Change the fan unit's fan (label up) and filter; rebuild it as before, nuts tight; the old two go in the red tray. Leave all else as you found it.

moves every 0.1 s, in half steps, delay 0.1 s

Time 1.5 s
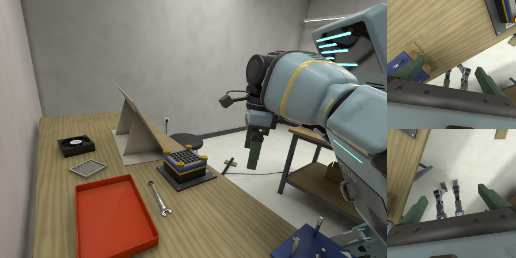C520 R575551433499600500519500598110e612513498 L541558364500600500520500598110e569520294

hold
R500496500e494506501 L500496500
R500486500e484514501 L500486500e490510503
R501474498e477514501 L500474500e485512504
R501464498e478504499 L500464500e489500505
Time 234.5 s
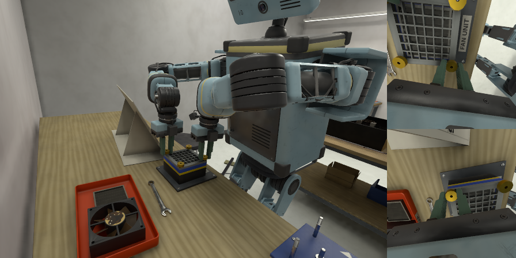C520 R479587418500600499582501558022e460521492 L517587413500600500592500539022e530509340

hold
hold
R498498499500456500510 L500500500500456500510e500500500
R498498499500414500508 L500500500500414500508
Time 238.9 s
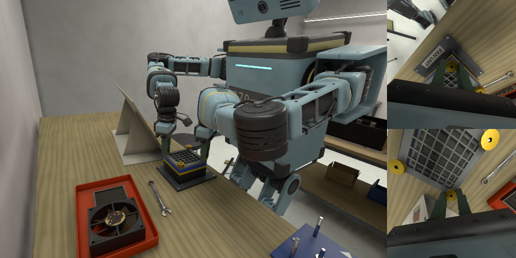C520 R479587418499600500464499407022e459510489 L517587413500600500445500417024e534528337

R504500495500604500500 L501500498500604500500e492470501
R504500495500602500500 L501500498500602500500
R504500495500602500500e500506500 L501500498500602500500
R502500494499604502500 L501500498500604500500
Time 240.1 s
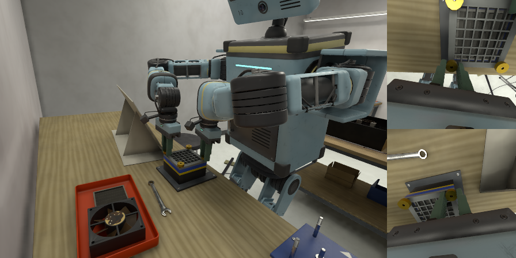C520 R480587418500600500449500586022e459516490 L517587413500600500468500595024e531515338

R496498495499602502500 L498500499500604500500
R496498495499604502500e502508501 L498500499500604500500
R498498496499604502500 L498500499500604500500
R497498498499604502500 L498500499500604500500
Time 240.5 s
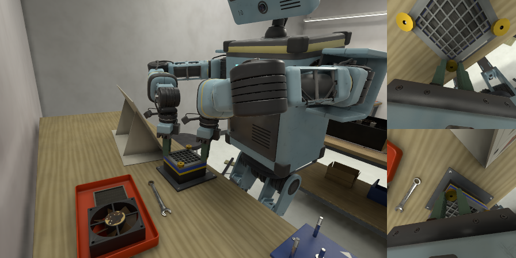C520 R480587418500600500524500597022e459519491 L517588413500600500544500590024e530511339

R497498498499604502500e502510501 L500500500500602500500
R497498498502596501500 L500500500500596500500
R498498499502560501500 L500500500500560500500
R498498499499522502500 L500500500500522500500
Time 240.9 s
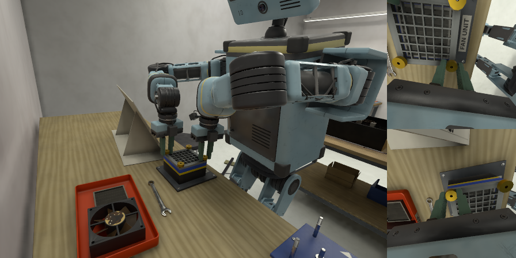C520 R479587417500600500582500557022e459521491 L517588413500600500592500539024e529508340

hold
hold
R498498499500456500510 L500500500500456500510
R498498499500412500508e498484496 L500500500500412500506
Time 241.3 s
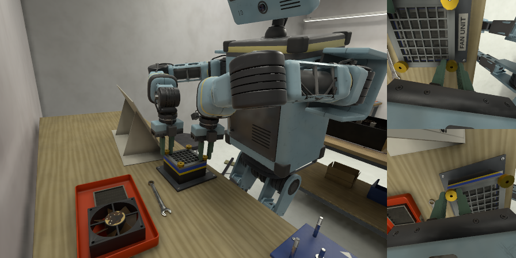C520 R479587417500600499582501557022e460522491 L517588413500600500592500539024e529508340

R500500500500398500500 L500500500500398500500
R502502501500398500500 L500500500500398500500
R502502501500396500500e498486499 L500500500500398500500
R499500502500396500500 L500500500500396500500
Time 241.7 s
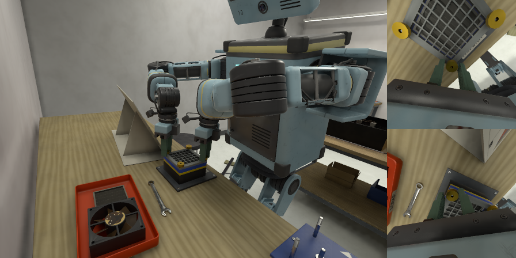C520 R479587417499600499510501599030e459518490 L517588413500600500531500595030e530512339

R499500502500398500500 L500500500500396500500e502510497
R500500500500398500500 L500500500500398500500
R500500500500396500500e498486496 L500498500500396500500
R500500500500396500500 L500500500500396500500
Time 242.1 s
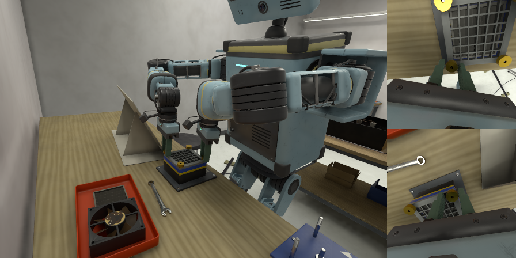C520 R479587417499600499438500578030e459516490 L517587413500600500455500589030e531515338

R500500500500396500500 L500500500500396500500
R500500500500396500500 L500500500500398500500
R500500500500398500500e499486494 L500500500500398500500
R500500500500398500500 L500500500500396500500
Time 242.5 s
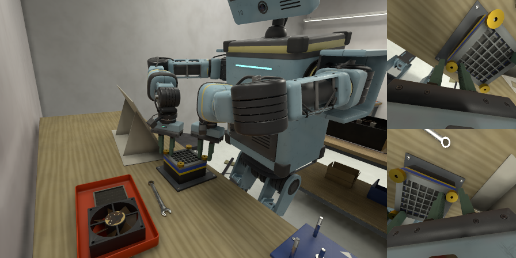C520 R479587417499600499402499521030e459515490 L517587413500600501409500541030e532518338

R500500500500398500500 L500500500500398500500
R500500500500398500500 L500500500500398500500
R500498500500396500500e501486496 L500500500500396500500
R500500500500396500500 L500500500500398500500
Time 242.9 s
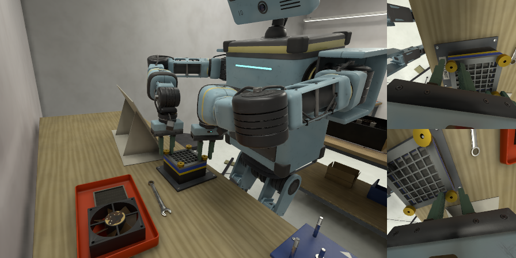C520 R479587417499600499415499447030e459513489 L517587413500600501406501465030e533523337

R500500500500396500500 L500500500497398500500
R500502500500398500500e499490494 L500502500498396499500
R500498500500398500500 L499500502500396500500
R500498500500396500500 L500500500499398502500
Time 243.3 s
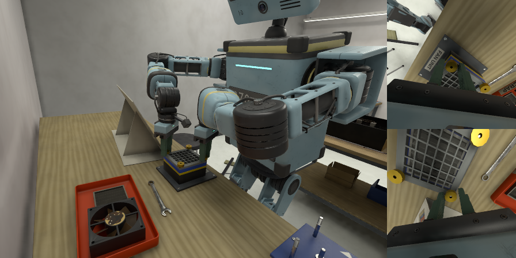C520 R479587417500600499486499401030e459510488 L517587413500600501467501406030e535530337

R500500500500396500500 L500500500499398502500
R500500500500398500500e501490496 L500500500500398500500e507520500
R500500500500398500500 L500500500500396500500
R500500500500396500500 L500500500500396500500
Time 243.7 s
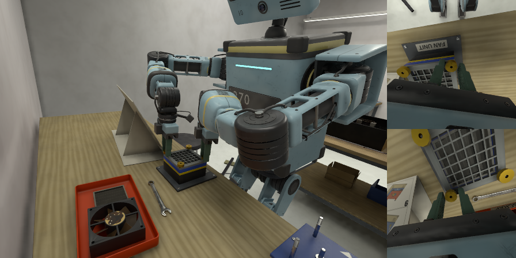C520 R479587417499600499552500414030e459509488 L517587413500600501533501406030e536534337

R500502500500396500500e500492497 L502502501500398500500
R500500500500398500500 L500500500498398499500
R500498500500398500500 L500500500498398499500
R500500500500410500488e501492498 L500500500500410500489
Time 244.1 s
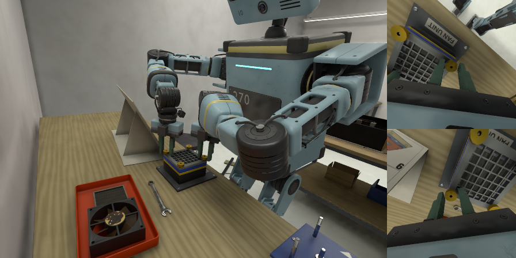C520 R479587417499600500599501485030e459507487 L517587413500600500594500465030e538542339

R500500500500484500500 L500500500500484500500
R500500500500560500500 L500500500500560500500
R500500500498596499500 L500502500500596500500
R502500501500604500500e499504502 L500500500500604500500
